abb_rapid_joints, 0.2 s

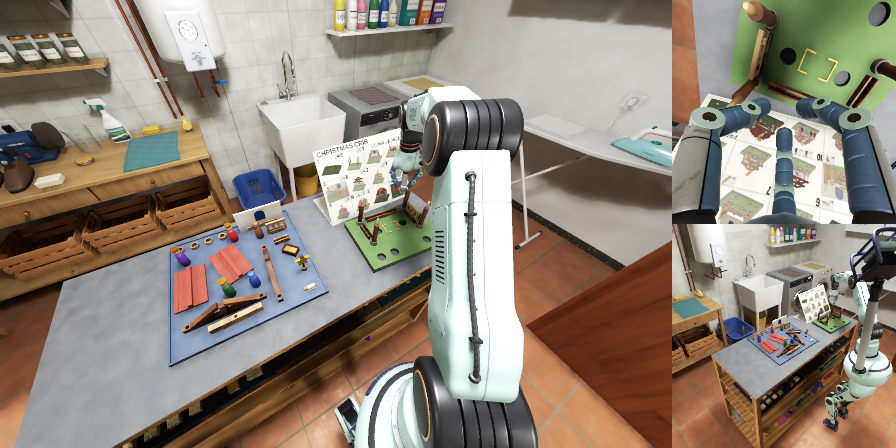R joints 33 36 70 -2 67 -107, 491 -353 193, -3 -11 -99, 26 96 -11, 29, tips 0 -23 147, 19 11 146, -19 12 146. Torso joints 292. Base. Camera 41 171 684, 60 -33 -73, -48 -87 0
MoveAbsJ [33.4,35.8,69.9,-2.4,66.5,-107.1], vmax, fine, tool0;
g_MoveTo 29.1;
Set_thumb [0.0,-23.2,146.5];
Set_index [19.0,11.2,146.2];
Set_middle [-19.2,11.5,146.3];
Set_torso [291.9];
Set_base [0.0,0.0,0.0];

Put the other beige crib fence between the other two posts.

MoveAbsJ [27.8,34.4,72.2,-2.4,65.9,-91.7], vmax, fine, tool0;
g_MoveTo 29.6;
Set_thumb [0.0,-23.1,146.5];
Set_index [19.3,11.3,146.3];
Set_middle [-19.3,11.9,146.2];
Set_base [0.0,0.1,0.0];
